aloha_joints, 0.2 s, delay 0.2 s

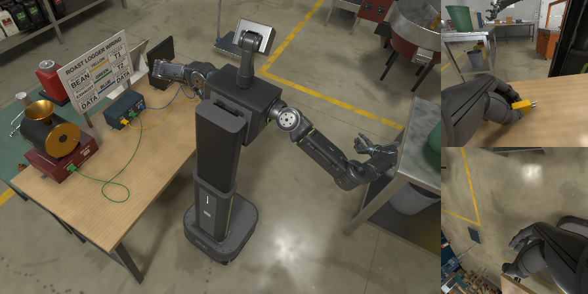R joints -38 72 28 82 136 -64 80, 423 -477 1059, 55 84 6, 16 -4 -99, 29, tips 12 18 105, 20 60 106, 5 60 105, -8 34 55, -18 33 50. L joints -2 71 -38 92 119 -72 -72, 225 331 868, -59 -17 -79, -27 96 0, 8, tips 12 -30 105, 21 -50 105, 6 -51 105, -8 -34 52, -17 -33 47. Torso joints 840. Base. Camera -737 -413 2096, 52 33 -79, 59 -81 5
[-0.037, 1.248, -0.666, 1.604, 2.078, -1.263, -1.248, 0.10, 0.012, -0.030, 0.105, 0.021, -0.050, 0.105, 0.006, -0.051, 0.105, -0.008, -0.034, 0.052, -0.017, -0.033, 0.047, -0.665, 1.250, 0.482, 1.432, 2.380, -1.110, 1.404, 0.36, 0.012, 0.018, 0.105, 0.020, 0.060, 0.106, 0.005, 0.060, 0.105, -0.008, 0.034, 0.055, -0.018, 0.033, 0.050, 0.840, 0.000, 0.000, 0.000]

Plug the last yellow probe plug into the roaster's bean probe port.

[-0.038, 1.251, -0.664, 1.607, 2.080, -1.263, -1.247, 0.00, 0.014, -0.050, 0.096, 0.018, -0.039, 0.101, 0.005, -0.041, 0.101, -0.008, -0.034, 0.050, -0.017, -0.033, 0.045, -0.665, 1.250, 0.482, 1.432, 2.380, -1.110, 1.404, 0.36, 0.013, 0.018, 0.105, 0.020, 0.060, 0.106, 0.005, 0.060, 0.105, -0.008, 0.034, 0.055, -0.018, 0.033, 0.050, 0.840, 0.000, 0.000, -0.001]
